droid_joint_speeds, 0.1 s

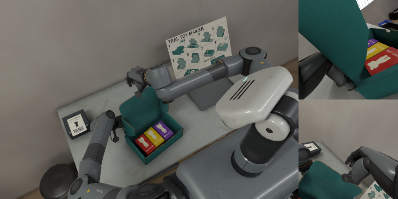R joints 70 44 -71 117 31 -78 82, 577 38 341, 21 4 -98, 96 18 21, 33, tips 17 22 124, 26 71 125, 6 72 125, -13 40 67. L joints 38 40 -50 75 105 -49 -64, 573 84 56, -2 -28 -96, -25 93 -27, 85, tips 17 4 124, 28 -97 125, 6 -97 125, -13 -41 67. Torso joints 747. Base. Camera -31 251 1074, 56 -25 -79, -48 -87 -7

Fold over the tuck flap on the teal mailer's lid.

[-0.06, 0.00, -0.21, 0.00, -0.19, 0.10, 0.16, 0.74, 0.000, 0.000, 0.000, -0.007, -0.023, 0.000, 0.000, -0.023, 0.000, 0.000, 0.000, 0.000, 0.00, -0.01, 0.00, -0.02, 0.01, 0.00, -0.02, 0.12, 0.000, 0.000, 0.000, 0.000, 0.000, 0.000, 0.000, 0.000, 0.000, 0.000, 0.000, 0.000, 0.005, 0.000, 0.000, 0.00]
